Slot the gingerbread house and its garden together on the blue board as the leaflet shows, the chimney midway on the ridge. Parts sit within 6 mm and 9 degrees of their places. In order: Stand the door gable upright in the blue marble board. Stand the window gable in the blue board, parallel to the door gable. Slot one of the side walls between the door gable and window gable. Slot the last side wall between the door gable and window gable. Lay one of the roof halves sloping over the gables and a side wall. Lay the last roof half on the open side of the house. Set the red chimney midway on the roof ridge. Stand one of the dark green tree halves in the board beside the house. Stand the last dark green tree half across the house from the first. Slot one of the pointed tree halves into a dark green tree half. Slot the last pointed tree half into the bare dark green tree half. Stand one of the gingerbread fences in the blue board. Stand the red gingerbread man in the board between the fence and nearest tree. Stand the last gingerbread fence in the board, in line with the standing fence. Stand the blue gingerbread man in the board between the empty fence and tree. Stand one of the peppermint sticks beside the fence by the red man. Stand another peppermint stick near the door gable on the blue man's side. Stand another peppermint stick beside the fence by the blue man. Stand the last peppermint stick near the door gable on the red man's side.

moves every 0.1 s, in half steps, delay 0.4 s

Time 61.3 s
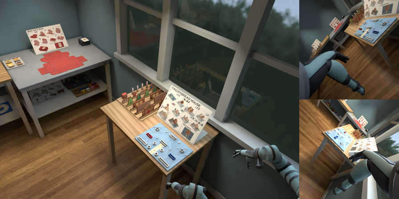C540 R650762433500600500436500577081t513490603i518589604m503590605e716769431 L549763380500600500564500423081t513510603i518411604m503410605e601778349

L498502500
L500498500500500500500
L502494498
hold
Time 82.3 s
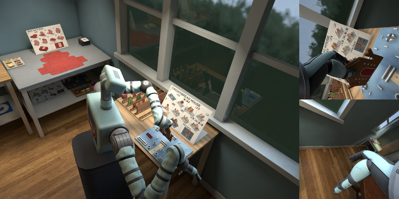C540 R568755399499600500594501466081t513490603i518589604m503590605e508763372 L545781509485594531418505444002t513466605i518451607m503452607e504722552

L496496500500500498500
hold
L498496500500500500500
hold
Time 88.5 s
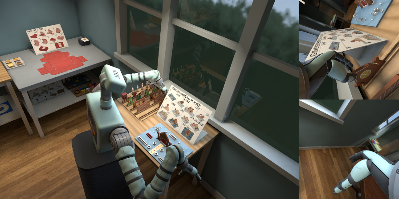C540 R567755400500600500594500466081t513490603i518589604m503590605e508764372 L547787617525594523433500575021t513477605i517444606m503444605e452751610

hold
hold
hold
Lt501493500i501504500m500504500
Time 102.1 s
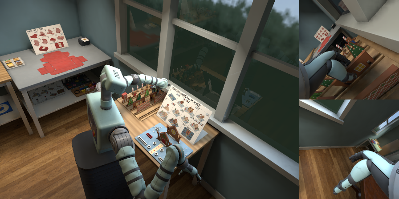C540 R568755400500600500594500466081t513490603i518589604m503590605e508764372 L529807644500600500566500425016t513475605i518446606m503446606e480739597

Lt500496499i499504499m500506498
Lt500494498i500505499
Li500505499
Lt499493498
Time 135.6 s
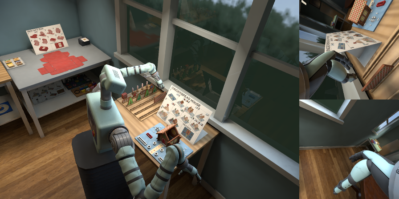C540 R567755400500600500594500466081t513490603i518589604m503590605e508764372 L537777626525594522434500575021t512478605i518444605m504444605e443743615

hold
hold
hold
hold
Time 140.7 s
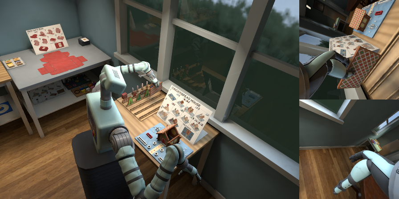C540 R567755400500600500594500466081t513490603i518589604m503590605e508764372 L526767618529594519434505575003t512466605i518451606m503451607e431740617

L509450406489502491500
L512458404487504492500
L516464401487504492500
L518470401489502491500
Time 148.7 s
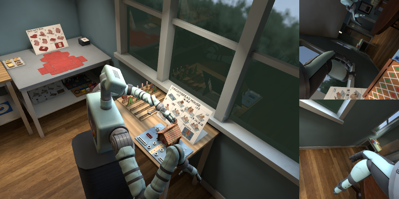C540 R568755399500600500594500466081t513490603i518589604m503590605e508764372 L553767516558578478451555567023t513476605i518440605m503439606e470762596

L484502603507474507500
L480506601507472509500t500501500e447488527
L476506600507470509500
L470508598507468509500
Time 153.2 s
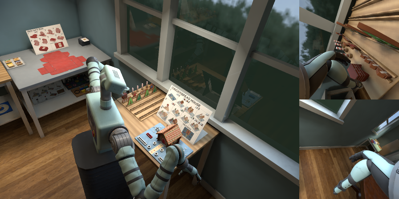C540 R568755400500600500594500466081t513490603i518589604m503590605e508764372 L457810638477594526425500434060t512497605i518425605m503425605e399713610

hold
Lt501494500i500506500m500506500
Lt502490500i500508500
Lt502490500i500508500m500506500
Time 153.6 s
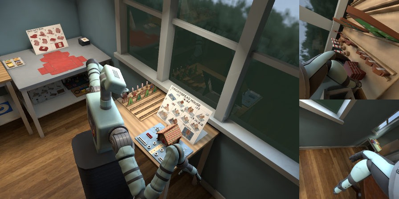C540 R567755400500600500594500466081t513490603i518589604m503590605e508764372 L456814639477594526425500434060t512497605i518425605m503425605e398717610

Lt501493500i500506500m500505500
Li500504500m500505500
Lt501495500i500507500
Lt501494499i500507499m500505500
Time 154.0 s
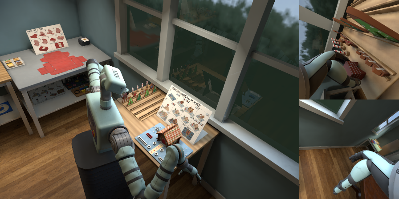C540 R567755400500600500594500466081t513490603i518589604m503590605e508764372 L456814639477594526425500434051t513493605i518429605m503429605e398717610

Lt500493499i500508499m501505500
Lt500492499
Lt500489499i500507499m501505500
Lt500487499i499507499
hold
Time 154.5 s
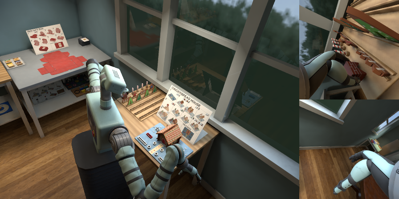C540 R567755400500600500594500466081t513490603i518589604m503590605e508764372 L456813639477594526425500434042t514489605i518434606m503434605e398717610

L498494500
L500484500
L500472498
L500464498
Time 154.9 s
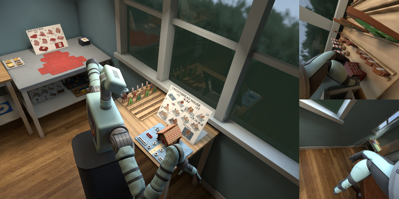C540 R567755400500600500594500466081t513490603i518589604m503590605e508764372 L456813639477594526425500434042t514489605i518435605m504435606e398717610

L498462498
L498474498
hold
hold
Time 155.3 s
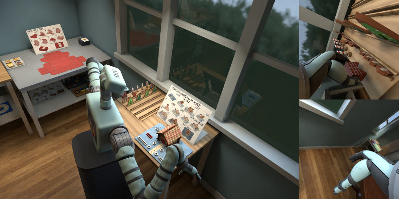C540 R567755400500600500594500466081t513490603i518589604m503590605e508764372 L456810639477594526425500434041t514489605i517435605m504435606e398714610

hold
L498498500
L500494500
L506474497
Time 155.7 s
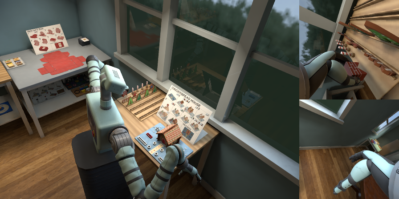C540 R567755400500600500594500466081t513490603i518589604m503590605e508764372 L456806639477594526425500434041t514489605i517435605m504435606e399708609

L516452496
L537440493
L561438487
L578442482500504500500
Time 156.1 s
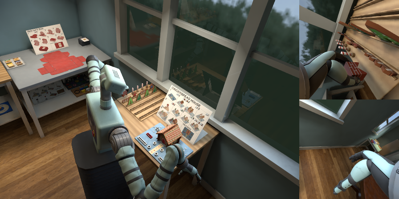C540 R567755400500600500594500466081t513490603i518589604m503590605e508764372 L456805639477594526425500434041t514489605i517435605m504435606e400708609

L586448479500512500500
L590456477500518500500
L591460473500520500500e526588529
L593464467502524500500e544582527
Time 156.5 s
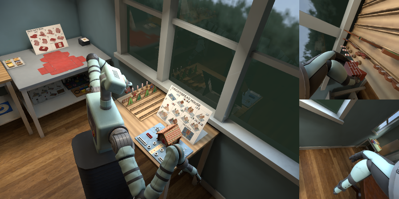C540 R567755400500600500594500466081t513490603i518589604m503590605e508764372 L467793637477594526425500434041t514489605i517435605m504435606e401704607

L592466463502526498500e555572522
L590468459502528498500
L589470455502528500500
L587470449502530500500
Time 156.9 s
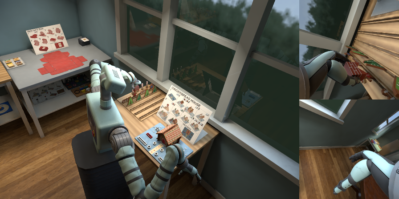C540 R567755400500600500594500466081t513490603i518589604m503590605e508764372 L487784632480594529417499445041t514489605i517435605m504435606e403720613

L582474444500532498500
L579474440500534498500
L577474436502534500500
L572478429502536500500
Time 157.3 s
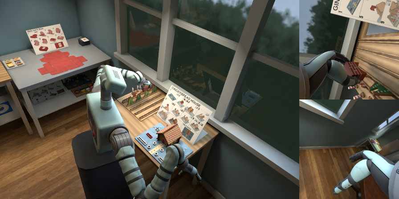C540 R568755400500600500594500466081t513490603i518589604m503590605e508764372 L508778622486593534407500464041t514489605i517435605m504435606e417735617

L567480425500536498500
L563480422500536498500
L557482419500538498500
L550484413500536498500
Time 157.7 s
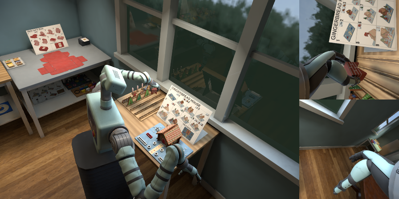C540 R567755400500600500594500466081t513490603i518589604m503590605e508764372 L524773611494593536401499485041t514489605i517435605m504435606e434742617

L545484410502536498500
L539486407502536500500
L535488403500534500500
L528490402500532498500
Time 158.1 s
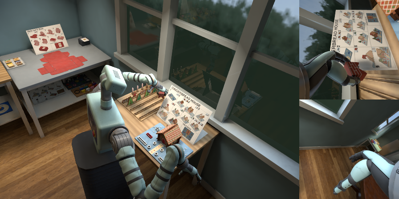C540 R568755400500600500594500466081t513490603i518589604m503590605e508764372 L540769591506593537401500517041t514489605i517435605m504435606e449745613

L522492401500530498500
L518492399500530498500e553512459
L514494398500528500500e551512458
L508496398500526500500
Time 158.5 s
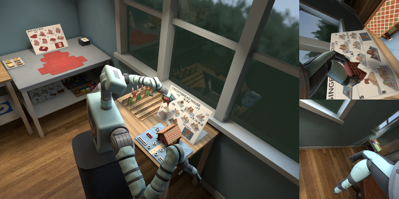C540 R568755400500600500594500466081t513490603i518589604m503590605e508764372 L549767570516592535409499542041t514489605i517435605m504435606e463746607

L504498399500524498500
L500502397498522498500
L498504400498522500500
L495510406500518500500
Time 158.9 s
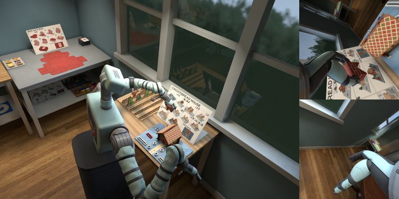C540 R568755400500600500594500466081t513490603i518589604m503590605e508764372 L554766547523592531420499560041t514489605i517435605m504435606e475747599

L492516416500512498500
L491524445
L494530470
L495520489
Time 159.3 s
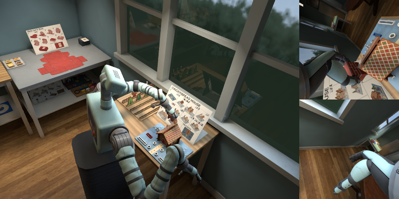C540 R568755400500600500594500466081t513490603i518589604m503590605e508764372 L554767524528592527432499573041t514489605i517435605m504435606e485748589

L496504498
hold
hold
L498496500500502500500
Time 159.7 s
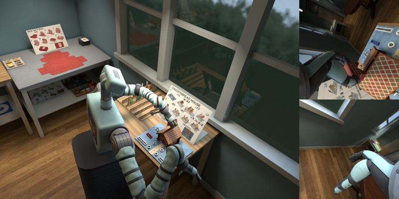C540 R568755399500600500594500466081t513490603i518589604m503590605e508763372 L554774513530592526434500575041t514489605i517435605m504435606e490751581

hold
L496502502
L496512502e496518497
L496518502
L496520500
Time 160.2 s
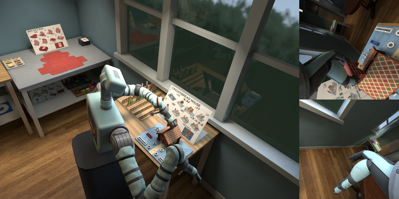C540 R568755400500600500594500466081t513490603i518589604m503590605e508764372 L554774513530592526435500576041t514489605i517435605m504435606e489752581

L496518500
L496518500
L496512500
hold
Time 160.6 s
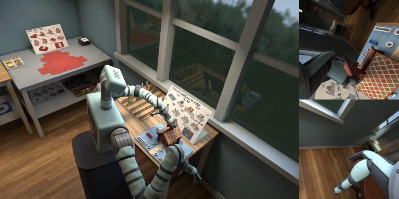C540 R568755400500600500594500466081t513490603i518589604m503590605e508764372 L553777513530592526435500576041t514489605i517435605m504435606e489755580

L498498500
hold
hold
hold
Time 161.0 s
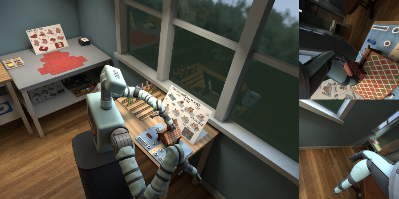C540 R568755400500600500594500466081t513490603i518589604m503590605e508764372 L553781513530592526435500576041t514489605i517435605m504435606e487758580

hold
L496498502
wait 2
Lt499497500i500501500m500500499
Lt500499500i500501500m500500499
Lt500501500i500499500m500499500
L496492500t500501500i500499500
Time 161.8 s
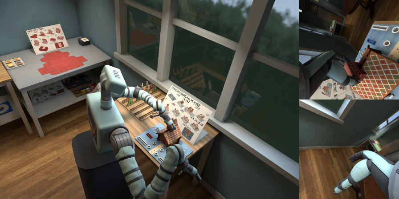C540 R568755400500600500594500466081t513490603i518589604m503590605e508764372 L553781513530592526435500576043t514490605i517435605m504434606e487758580

L489474495t500502500i500498500m500498501
L481454492t500502500i500498500m500498500
L471450512500500502500t500505500i500494500m500493500
L462456539498500504500t499506500i500492500m500491499
L456476570497500504500t499504500
L452496588495500505500
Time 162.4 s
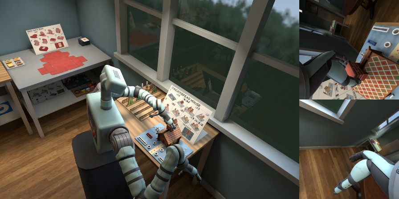C540 R568755400500600500594500466081t513490603i518589604m503590605e508764372 L552778513530592526435500576046t514492605i517433605m504433606e488756580

L450504599495500507500m500499500e422510570
L450506599495500509500e417510564
L451508597495500509500
L451512595493500507500
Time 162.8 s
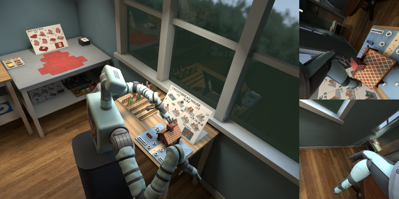C540 R568755399500600500594500466081t513490603i518589604m503590605e508764372 L544771523528593524435500576059t513497605i518425605m504424605e484751589

L449512597493498507500
L450512599495498509500
L452512599495500509500e407490531
L451514597493500509500e410492523
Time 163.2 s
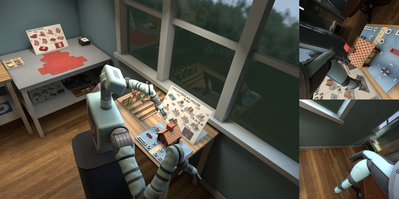C540 R568755400500600500594500466081t513490603i518589604m503590605e508764372 L534773544523595520435500576060t513497605i518425605m504424606e466753603

L451514595493500509500e415486516
L451514595493498509500e421482512
L451514597495498509500e428482507
L453514594495500509500
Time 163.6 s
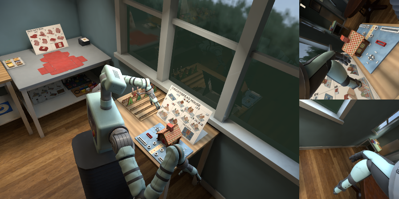C540 R568755400500600500594500466081t513490603i518589604m503590605e508764372 L523776565518597515435500576060t513497605i518425605m504424606e444751613

L453516594495500509500
L453516594495498509500
L451516595495498509500
L451518593495500507500
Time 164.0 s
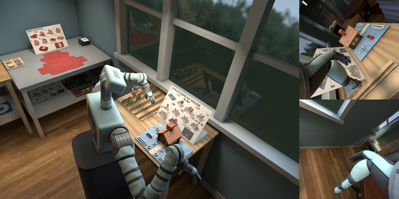C540 R567755400500600500594500466081t513490603i518589604m503590605e508764372 L513780585512599510434500576060t513497605i518425605m504424606e426748616

L453520592495500507500
L453522590495500509500
L456524584497500506500
L461524575499500506500
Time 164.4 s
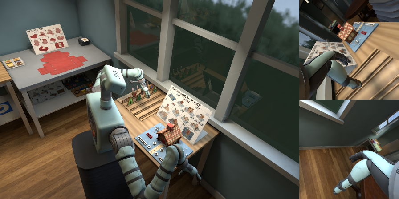C540 R568755400500600500594500466081t513490603i518589604m503590605e508764372 L503784606506600505434500575060t513497605i518425605m504424606e416745615

L472528554
L484530530500500504500
L491518511
hold
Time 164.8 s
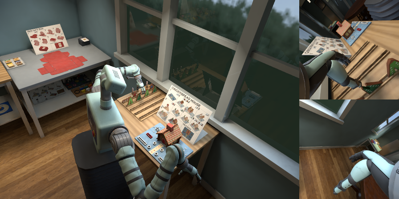C540 R567755400500600500594500466081t513490603i518589604m503590605e508764372 L493789625502600500434501575060t513497605i518425605m504424606e413744615

L500498498
hold
hold
hold
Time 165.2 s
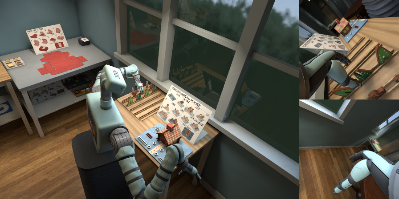C540 R567755400500600500594500466081t513490603i518589604m503590605e508764372 L490794632500600500434500575060t513497605i518425605m504424606e414747615

hold
L500496498
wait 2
L498498498
hold
L498510498t500497500i500505500m499505500
L498532498t500491500i500511500m499511500
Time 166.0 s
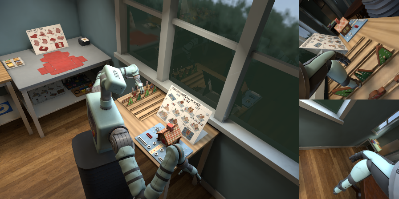C540 R567755400500600500594500466081t513490603i518589604m503590605e508764372 L490794631500600500434500575060t513497605i518425605m504424606e415747615

L500552498t500490500i500511500m500512500
L500562498500498500500t500490500i500511500m500512500
L500562498t500491500i500510500m500511500
L498552498t500490500i500506500m500506500
L498534498500500498500t500500499i500502499m500502499
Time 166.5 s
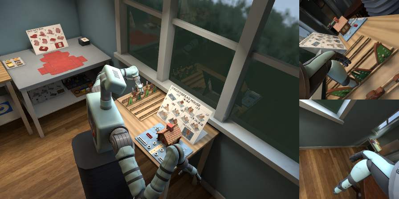C540 R567755400500600500594500466081t513490603i518589604m503590605e508764372 L490799631500600500434500575049t513492605i518432606m503431606e415749614

L498512498t500495499i500506499m500504499
L498500498t499497500i500502500m500502500
Lt500496500i500501500m500501500
Lt500491498i500504499m500502499
